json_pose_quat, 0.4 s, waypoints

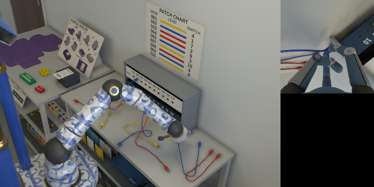R 676 -55 76, 51 40 -76, 58 49 65, 20, tips 0 28 100, 13 4 143, -12 3 143. Base. Camera -183 -1025 1291, 43 68 -59, 85 -53 0
{"arm": {"position": [0.676, -0.055, 0.076], "rotation": [0.157, 0.400, 0.850, 0.306], "gripper": 0.020, "thumb": [0.000, 0.028, 0.100], "index": [0.013, 0.004, 0.143], "middle": [-0.012, 0.003, 0.143]}, "base": [0.000, 0.000, 0.000]}

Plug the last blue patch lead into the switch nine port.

{"arm": {"position": [0.635, 0.027, 0.105], "rotation": [0.199, 0.527, 0.779, 0.276], "gripper": 0.005, "thumb": [0.000, 0.028, 0.099], "index": [-0.002, 0.002, 0.135], "middle": [0.002, 0.001, 0.136]}}
